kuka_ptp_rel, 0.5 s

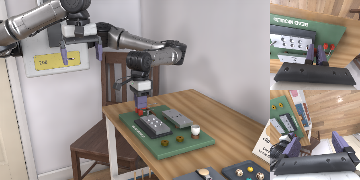R joints 100 2 -72 59 -90 111 -121, 591 25 324, 0 0 -100, 0 -100 0, 94. L joints 70 51 -70 111 80 -98 -32, 485 252 89, 0 0 -100, -100 -1 0, 11. Torso joints 324. Camera 1487 -138 527, -89 33 -33, 36 93 -5

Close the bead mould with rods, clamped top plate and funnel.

R: PTP_REL {A1 0.01, A2 -0.04, A3 0.05, A4 0.05, A5 0.07, A6 0.03, A7 0.13}
L: PTP_REL {A1 4.02, A2 -11.72, A3 -2.22, A4 -21.09, A5 -2.24, A6 0.74, A7 -8.17}
L: GRIP(0.4)
